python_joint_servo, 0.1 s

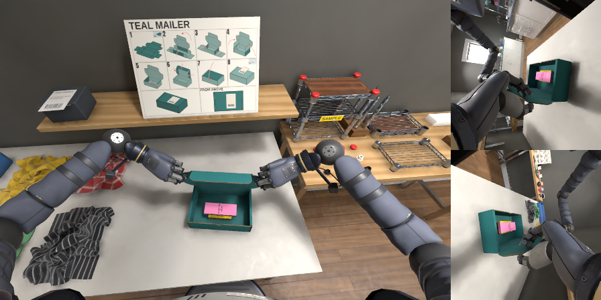R joints 21 42 -29 104 95 -74 -108, 446 -134 185, 38 42 -82, -60 79 12, 22, tips 15 26 124, 24 62 125, 6 64 125, -10 40 66, -22 38 60. L joints 34 49 -44 94 109 -75 -121, 467 164 186, 33 -46 -82, 71 70 -10, 19, tips 15 -30 124, 23 -62 126, 6 -66 126, -10 -40 66, -22 -39 60. Torso joints 830. Base. Head 0 50. Camera 127 0 736, 64 0 -77, 0 -100 0
right.servo_j([0.361, 0.736, -0.510, 1.823, 1.659, -1.299, -1.884])
right.gripper.move(0.022)
right.move_thumb(0.015, 0.026, 0.124)
right.move_index(0.024, 0.062, 0.125)
right.move_middle(0.006, 0.064, 0.125)
right.move_ring(-0.010, 0.040, 0.066)
right.move_little(-0.022, 0.038, 0.060)
left.servo_j([0.599, 0.851, -0.770, 1.647, 1.898, -1.307, -2.119])
left.gripper.move(0.019)
left.move_thumb(0.015, -0.030, 0.124)
left.move_index(0.023, -0.062, 0.126)
left.move_middle(0.006, -0.066, 0.126)
left.move_ring(-0.010, -0.040, 0.066)
left.move_little(-0.022, -0.039, 0.060)
torso.move(0.830)
base.move(0.000, 0.000, 0.000)
head.move(0.000, 0.880)

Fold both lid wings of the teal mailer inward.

right.servo_j([0.331, 0.746, -0.494, 1.848, 1.653, -1.263, -1.864])
right.move_thumb(0.015, 0.025, 0.124)
right.move_index(0.024, 0.057, 0.125)
right.move_middle(0.006, 0.066, 0.125)
right.move_little(-0.021, 0.038, 0.060)
left.servo_j([0.579, 0.864, -0.760, 1.667, 1.902, -1.280, -2.097])
left.gripper.move(0.000)
left.move_thumb(0.017, -0.046, 0.119)
left.move_index(0.022, -0.056, 0.123)
left.move_middle(0.006, -0.057, 0.122)
left.move_ring(-0.010, -0.040, 0.063)
left.move_little(-0.021, -0.039, 0.058)
head.move(-0.002, 0.878)
